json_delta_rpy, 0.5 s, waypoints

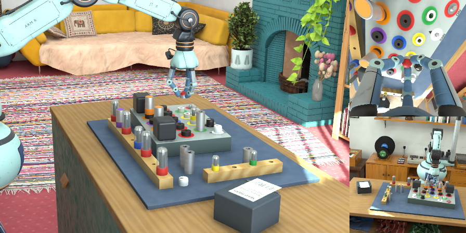R 639 -24 163, 0 0 -100, 97 -26 0, 19, tips 0 -18 146, 14 7 146, -16 9 146. Base. Camera -55 -1641 646, 36 88 -31, 93 -37 1

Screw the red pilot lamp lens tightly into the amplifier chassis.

{"arm": {"position": {"x": -0.1, "y": -0.7, "z": 0.1}, "grip": 0.03, "thumb": {"thumb_x": 0.0, "thumb_y": 9.5, "thumb_z": -4.2}, "index": {"index_x": -11.1, "index_y": -7.8, "index_z": -6.2}, "middle": {"middle_x": 10.7, "middle_y": -7.1, "middle_z": -5.4}}, "base": {"forward": -1.2, "left": 56.7, "turn_left": 0.0}}
